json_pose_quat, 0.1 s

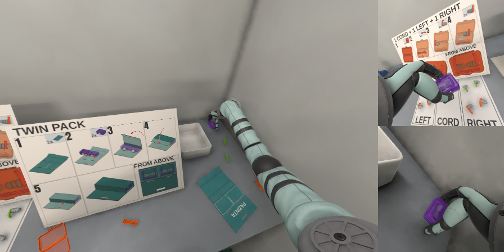R 655 -456 13, -1 -7 -100, 100 -9 0, 72, tips 13 -3 104, 18 82 105, 3 82 105. L 451 438 157, 11 -31 -95, -94 -35 0, 38, tips 14 -12 105, 18 -63 105, 4 -63 105. Base. Head -25 31. Camera 185 -38 522, 65 -36 -67, -41 -91 9
{"right": {"position": [0.655, -0.456, 0.013], "rotation": [0.024, 0.739, 0.672, -0.029], "gripper": 0.072, "thumb": [0.013, -0.003, 0.104], "index": [0.018, 0.082, 0.105], "middle": [0.003, 0.082, 0.105]}, "left": {"position": [0.451, 0.438, 0.157], "rotation": [0.095, 0.809, -0.564, 0.135], "gripper": 0.038, "thumb": [0.014, -0.012, 0.105], "index": [0.018, -0.063, 0.105], "middle": [0.004, -0.063, 0.105]}, "base": [0.000, 0.000, 0.000], "head": [-0.437, 0.539]}

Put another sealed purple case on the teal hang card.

{"right": {"gripper": 0.061, "thumb": [0.013, 0.003, 0.104], "index": [0.018, 0.077, 0.105], "middle": [0.003, 0.077, 0.105]}, "left": {"gripper": 0.023, "thumb": [0.013, -0.021, 0.104], "index": [0.017, -0.058, 0.105], "middle": [0.004, -0.061, 0.105]}, "head": [-0.435, 0.540]}
